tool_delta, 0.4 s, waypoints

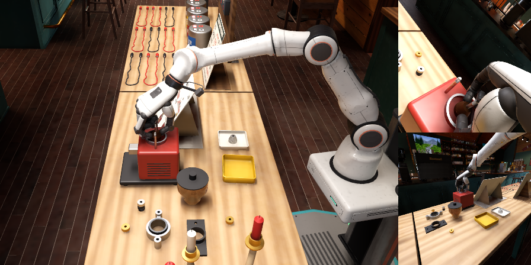R -123 840 1096, -1 100 0, -89 -1 -45, 14, tips 24 39 155, 25 87 157, 9 62 102, -14 57 91, -30 56 82. Base. Camera 1780, 2 60 80, 100 -4 0

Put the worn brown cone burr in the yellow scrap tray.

R500500478500500500486t501516495i502486494m500500493r500501494l501502495 B500500500
